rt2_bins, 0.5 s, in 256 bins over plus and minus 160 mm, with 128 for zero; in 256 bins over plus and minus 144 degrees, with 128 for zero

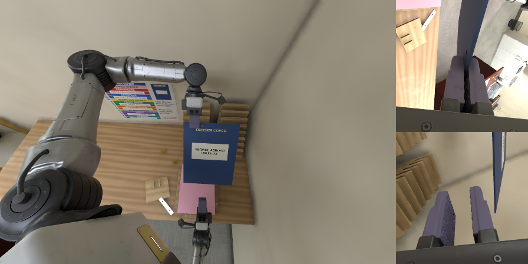R 224 29 227, 69 57 45, -35 -28 89, 20. L 395 229 514, -54 -44 -72, -56 -45 70, 3. Base. Head 42 62. Camera 208 43 949, 35 31 -88, 67 -74 0

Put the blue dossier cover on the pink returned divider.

0 162 139 182 137 117 127 199 127 128 128 128 128 128 254 128 128 128 128 128
